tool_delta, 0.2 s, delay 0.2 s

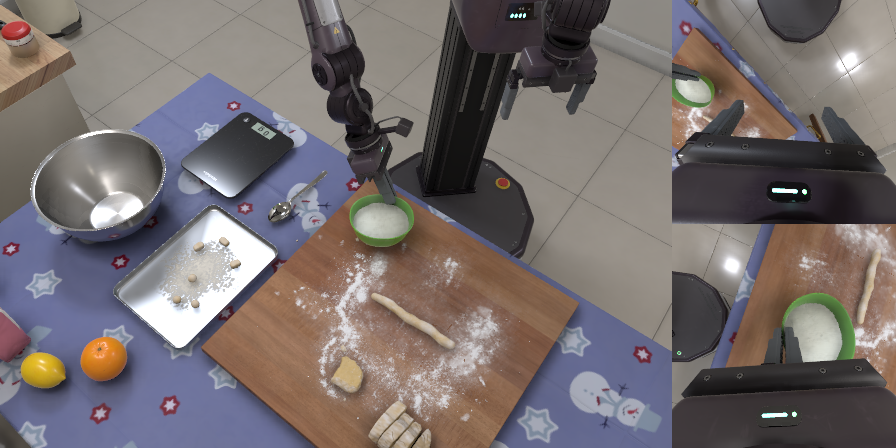R 111 922 710, 40 85 -34, -27 -24 -93, 4. L 360 722 751, 0 100 0, 99 0 11, 110. Camera 1019, 0 82 57, 100 0 0

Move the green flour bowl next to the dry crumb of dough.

R504472512502501497501 L500500500500500500500
